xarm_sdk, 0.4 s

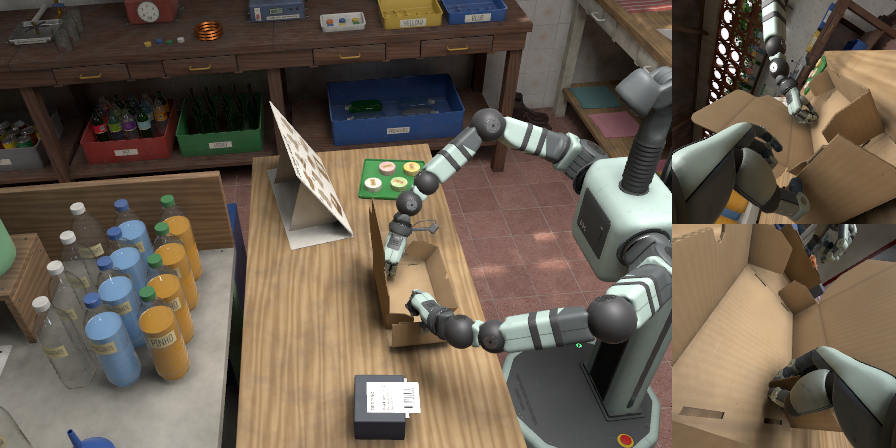R 625 -75 835, 14 -5 -99, 48 88 2, 0, tips 14 33 103, 18 43 104, 3 42 103, -10 41 101. L 603 156 917, 29 -37 -88, -21 87 -44, 26, tips 13 -12 91, 13 -66 92, 5 -37 63, -9 -33 56. Base. Camera 831 1120 2069, -4 -75 -65, -99 9 -5
right.set_servo_cartesian([624.8, -75.2, 834.7, 178.8, 8.6, 151.4])
right.set_gripper_position(0)
right.move_thumb(13.5, 32.9, 103.3)
right.move_index(18.1, 43.0, 103.8)
right.move_middle(2.7, 42.1, 103.4)
right.move_ring(-10.5, 41.5, 100.7)
left.set_servo_cartesian([602.7, 156.0, 917.4, -153.7, 10.4, -161.3])
left.set_gripper_position(277)
left.move_thumb(13.1, -12.3, 91.0)
left.move_index(13.1, -65.8, 91.6)
left.move_middle(5.1, -36.5, 62.5)
left.move_ring(-8.6, -33.3, 55.7)
base.move(0.0, 0.0, 0.0)

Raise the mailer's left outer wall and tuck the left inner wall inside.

right.set_servo_cartesian([622.8, -78.8, 813.0, 179.7, 7.8, 151.6])
right.move_thumb(15.6, 53.1, 94.4)
right.move_index(16.8, 32.9, 99.2)
right.move_middle(4.1, 38.0, 101.7)
right.move_ring(-10.4, 40.8, 100.4)
left.set_servo_cartesian([603.7, 92.1, 932.9, -149.0, 9.5, -160.6])
left.set_gripper_position(267)
left.move_thumb(12.9, -13.3, 90.4)
left.move_index(13.0, -65.4, 91.8)
left.move_middle(5.1, -36.7, 61.9)
left.move_ring(-8.7, -33.3, 55.8)
base.move(0.0, -0.1, 0.0)
